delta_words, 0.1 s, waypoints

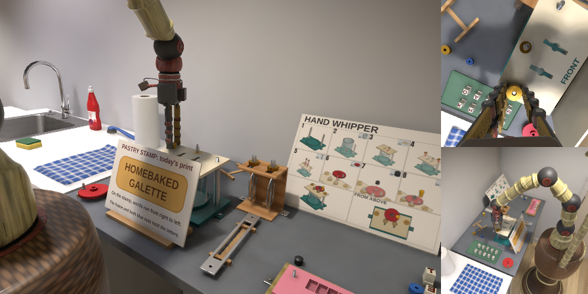R -146 272 837, 0 100 -1, -10 -1 -100, 29. Base. Camera 448, 1 33 95, 100 -3 0

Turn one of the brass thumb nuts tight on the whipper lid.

R right 0 cw 45 close 8 B500500500
